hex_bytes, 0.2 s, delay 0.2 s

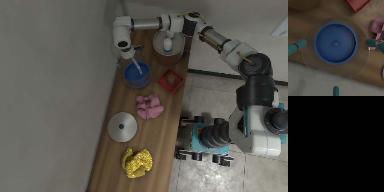R -203 1077 506, 0 100 0, -38 0 -92, 149, tips 0 -81 199, 70 40 200, -70 41 199. Base. Camera 1276, -12 96 27, 99 12 0

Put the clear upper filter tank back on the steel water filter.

8007FE924800800800259800800800800800800800800800800800800
